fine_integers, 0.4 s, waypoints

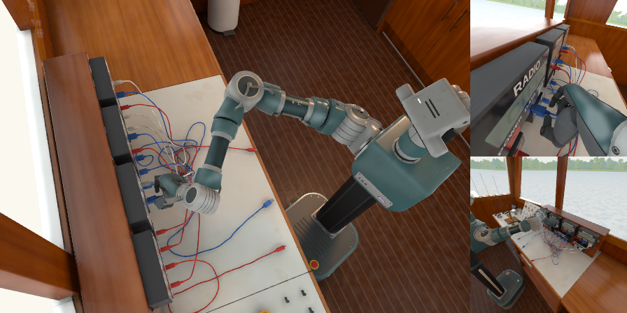R 624 -380 994, 43 -15 -89, -31 -95 1, 9, tips 18 33 105, 17 67 109, 6 45 63, -10 43 56, -22 42 51. Base. Camera 740 -7 1985, -35 -30 -89, -77 64 8
62406,-38015,99375,29363,-4678,7130,880,1763,3255,10501,1705,6745,10855,635,4525,6303,-1014,4285,5576,-2210,4212,5059,0,0,0

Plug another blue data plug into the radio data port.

62216,-37994,99275,29381,-4778,6957,1055,1783,3064,10591,1759,6433,10781,635,4309,7272,-1007,4061,6417,-2163,3939,5721,-11,2,1
